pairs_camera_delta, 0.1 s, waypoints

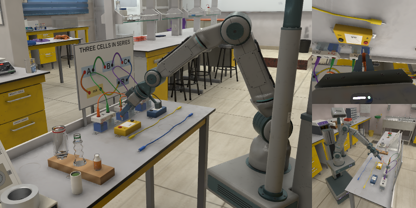R -138 34 1314, -61 62 49, -31 38 -87, 10. Base. Camera 530, -2 -95 -30

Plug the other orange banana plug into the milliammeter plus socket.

position x=-8 y=+17 z=+5 rotation rx=-4.4 ry=-1.3 rz=+1.1 grip=-10 | base forward=+0 left=+0 turn_left=+0.0
